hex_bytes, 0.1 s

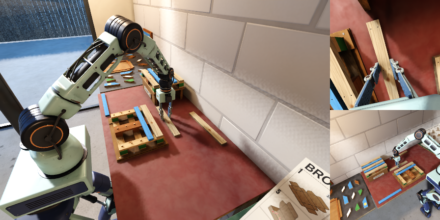R -2 606 777, -1 100 0, 92 1 38, 35. Base. Camera 630, -1 59 81, 100 1 0

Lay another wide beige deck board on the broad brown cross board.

800800800800800800FFF800800800
